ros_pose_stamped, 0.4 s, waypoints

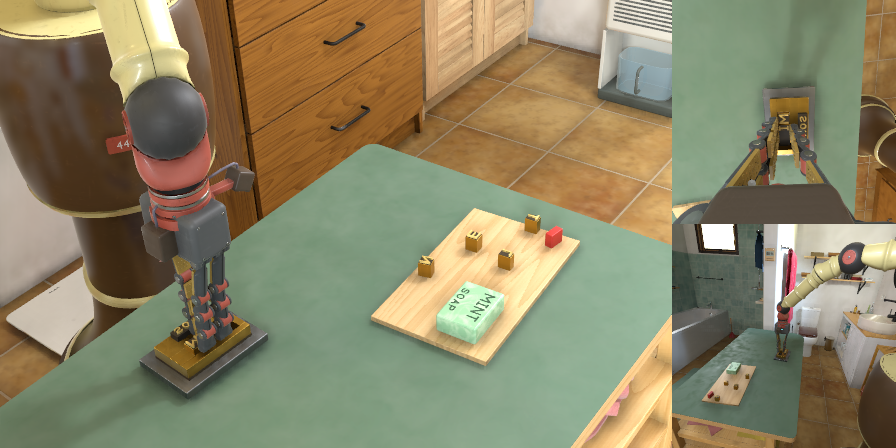R 711 6 856, -1 0 -100, -89 -45 1, 17. Camera 1577 -100 1592, -78 25 -58, 35 93 -7
pose: {position: {x: 0.7109, y: 0.0062, z: 0.8560}, orientation: {x: 0.851, y: -0.524, z: -0.005, w: 0.005}}
gripper: {position: 0.0172}

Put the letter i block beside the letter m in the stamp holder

pose: {position: {x: 0.7102, y: 0.0044, z: 0.8520}, orientation: {x: 0.851, y: -0.524, z: -0.005, w: 0.005}}
gripper: {position: 0.0324}
